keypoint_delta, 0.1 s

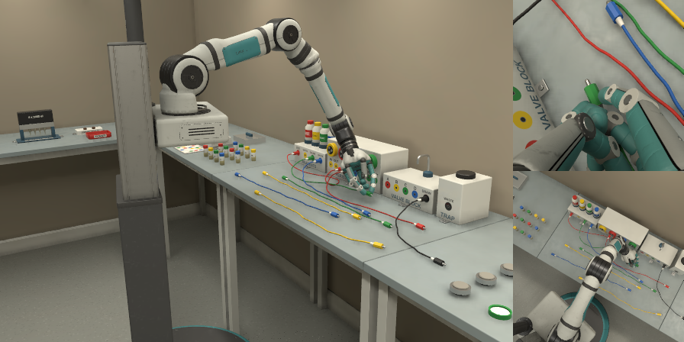R 356 534 1619, 25 76 -59, -29 64 71, 19, tips 0 30 93, 13 -4 149, -4 -8 130, 7 -12 112, -14 -3 150. Base. Camera 578, -1 27 96, 100 3 0

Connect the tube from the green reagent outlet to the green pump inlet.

R497497500505497498500503503t500498507i497500499m495497494r503498494l504500498 B500500500
